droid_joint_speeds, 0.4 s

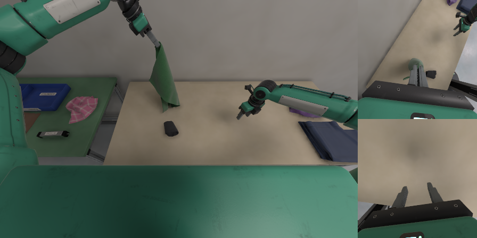R joints 74 66 -95 107 78 -73 22, 522 -382 960, 0 1 -100, 35 -94 0, 54. L joints 101 35 -87 82 109 -72 -23, 698 100 1281, 16 -47 -87, -95 -32 0, 3. Torso joints 772. Base. Head 0 57. Camera 126 -1 1549, 54 0 -84, 0 -100 0

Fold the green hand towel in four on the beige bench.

[0.00, 0.00, 0.00, 0.00, 0.00, 0.00, 0.00, 0.51, 0.00, 0.00, 0.00, 0.00, 0.00, 0.00, 0.00, 0.98, 0.000, 0.000, 0.000, 0.000, 0.00, 0.00]
